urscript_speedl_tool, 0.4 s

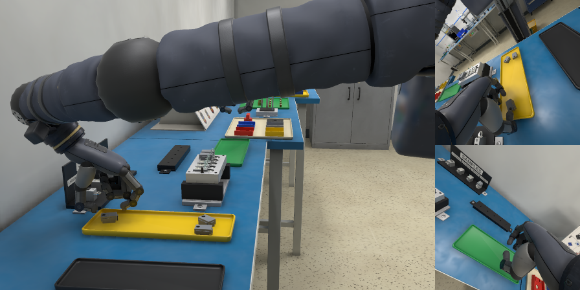R 43 221 1149, 0 100 0, -99 0 13, 6, tips 17 32 107, 18 62 108, 7 43 74, -10 40 66, -22 39 59. L -193 311 721, 1 100 0, -98 1 -19, 23, tips 16 -21 107, 17 -73 108, 7 -44 74, -10 -40 66, -21 -39 59. Base. Camera 331, 0 26 97, 100 1 0

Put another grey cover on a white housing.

speedl(in_tool([0.000, 0.000, 0.000, 0.00, 0.00, 0.00]), a=5) # right
rq_move(240) # right
set_thumb([0.000, 0.000, 0.000]) # right
set_index([0.000, 0.000, 0.000]) # right
set_middle([0.000, 0.000, 0.000]) # right
set_ring([0.000, 0.000, 0.000]) # right
set_little([0.000, 0.000, 0.000]) # right
speedl(in_tool([-0.003, -0.001, 0.006, -0.01, -0.01, 0.00]), a=5) # left
rq_move(193) # left
set_thumb([0.000, 0.000, 0.000]) # left
set_index([0.000, 0.000, 0.000]) # left
set_middle([0.000, 0.000, 0.000]) # left
set_ring([0.000, 0.000, 0.000]) # left
set_little([0.000, 0.000, 0.000]) # left
set_base([0.000, 0.000, 0.000])
